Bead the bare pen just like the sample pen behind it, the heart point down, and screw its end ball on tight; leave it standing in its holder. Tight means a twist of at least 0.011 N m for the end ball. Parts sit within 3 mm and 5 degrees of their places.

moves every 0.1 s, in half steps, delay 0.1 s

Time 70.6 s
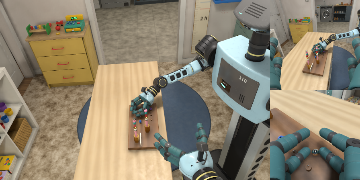C541 R481724460431538438433500575011t519486631i519513631m481514631r481485632e589694523 L521635348473510596596508526112t519566631i519434631m481434631r481566631e594673317

Rt500504500i500495500m500495500r500506499
Rt500504500i500495500m500495500r500507499
Rt500505500i500495500m500501500r500502499
Rt500505500i500495500
Rt500505500i500496500m500501499
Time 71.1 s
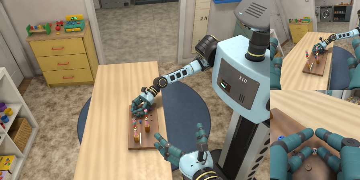C541 R481724460431538438433500575000t519492631i519507631m481513632r481486632e589694523 L521635348473510596596508526112t519566631i519434631m481434631r481566631e594673317

Rt500501499i500497499m500494498r500506498
Rt500503498i500494497m500490497r500510497
R500498503
R500496503t500504498i500493496m500491497r500511496
R501492501i500494497
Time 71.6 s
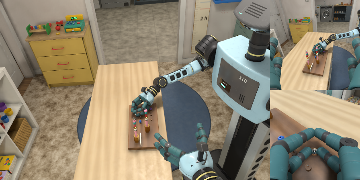C541 R481724460431538438433500575000t519493631i519505631m481511631r481486632e589694523 L521635348473510596596508526112t519566631i519434631m481434631r481566631e594673317

R501486501
R503482500
R503482500
hold
hold
